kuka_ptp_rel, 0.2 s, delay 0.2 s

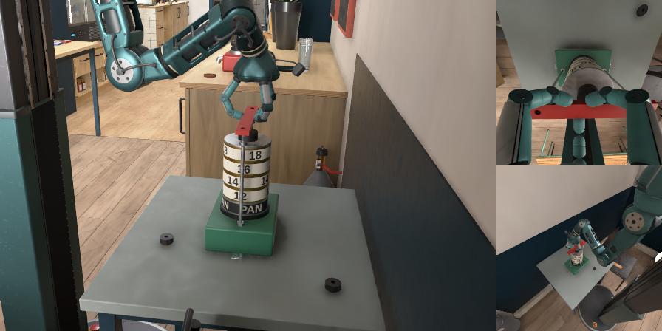R joints 10 6 120 37 -105 128, 416 2 269, 0 -1 -100, -53 -85 1, 30, tips 0 -20 133, 17 10 133, -26 15 136. Torso joints 838. Base. Camera 471 -1029 561, -6 93 -36, 100 8 4

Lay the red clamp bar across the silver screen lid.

PTP_REL {A1 0.03, A2 -0.24, A3 -0.57, A4 -0.10, A5 0.63, A6 -0.52}
GRIP(15.3)
